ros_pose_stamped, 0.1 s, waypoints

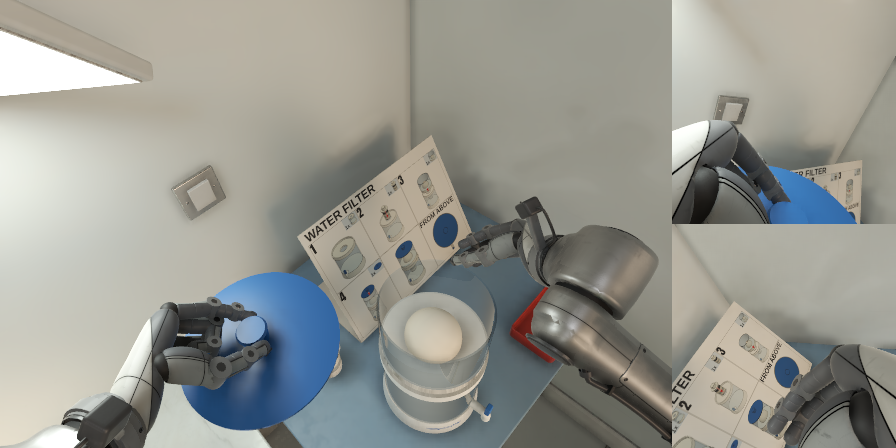R 641 -277 351, 64 47 -61, 32 -88 -34, 22, tips 15 31 134, 25 69 136, 6 70 136, -11 71 131. L 638 59 492, -7 -81 -59, -100 8 0, 14, tips 15 -30 133, 16 -72 135, 7 -49 68, -11 -46 60. Base. Camera 379 54 889, 61 -28 -74, -55 -83 -14
right_pose: {position: {x: 0.6414, y: -0.2767, z: 0.3505}, orientation: {x: -0.894, y: -0.085, z: -0.378, w: 0.226}}
right_gripper: {position: 0.0222}
right_thumb: {thumb_x: 0.0153, thumb_y: 0.0310, thumb_z: 0.1343}
right_index: {index_x: 0.0252, index_y: 0.0689, index_z: 0.1356}
right_middle: {middle_x: 0.0064, middle_y: 0.0698, middle_z: 0.1357}
right_ring: {ring_x: -0.0112, ring_y: 0.0708, ring_z: 0.1314}
left_pose: {position: {x: 0.6381, y: 0.0591, z: 0.4916}, orientation: {x: 0.602, y: -0.656, z: 0.308, w: 0.334}}
left_gripper: {position: 0.0142}
left_thumb: {thumb_x: 0.0152, thumb_y: -0.0298, thumb_z: 0.1333}
left_index: {index_x: 0.0160, index_y: -0.0720, index_z: 0.1349}
left_middle: {middle_x: 0.0068, middle_y: -0.0485, middle_z: 0.0676}
left_ring: {ring_x: -0.0108, ring_y: -0.0463, ring_z: 0.0597}
base: {forward: 0.0000, left: 0.0000, turn_left: 0.000}

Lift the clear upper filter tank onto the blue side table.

right_pose: {position: {x: 0.6412, y: -0.2765, z: 0.3047}, orientation: {x: -0.892, y: -0.087, z: -0.379, w: 0.230}}
right_gripper: {position: 0.0098}
right_thumb: {thumb_x: 0.0167, thumb_y: 0.0371, thumb_z: 0.1343}
right_index: {index_x: 0.0252, index_y: 0.0629, index_z: 0.1356}
right_middle: {middle_x: 0.0064, middle_y: 0.0623, middle_z: 0.1352}
right_ring: {ring_x: -0.0112, ring_y: 0.0635, ring_z: 0.1314}
left_pose: {position: {x: 0.6381, y: 0.0589, z: 0.4915}, orientation: {x: 0.602, y: -0.656, z: 0.309, w: 0.334}}
left_gripper: {position: 0.0006}
left_thumb: {thumb_x: 0.0172, thumb_y: -0.0648, thumb_z: 0.1183}
left_index: {index_x: 0.0222, index_y: -0.0375, index_z: 0.1201}
left_middle: {middle_x: 0.0067, middle_y: -0.0481, middle_z: 0.0680}
left_ring: {ring_x: -0.0108, ring_y: -0.0455, ring_z: 0.0611}
